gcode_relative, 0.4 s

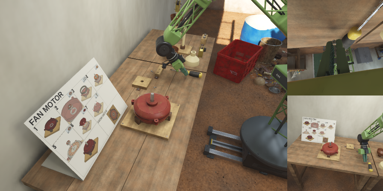R 738 -110 33, -63 6 -78, -7 -100 -1, 8. Base. Camera 1091 866 728, -7 -76 -65, -100 10 0

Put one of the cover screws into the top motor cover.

G91 G1 X61.2 Y44.5 Z36.4 A11.6 B-13.4 C16.2 S0.0
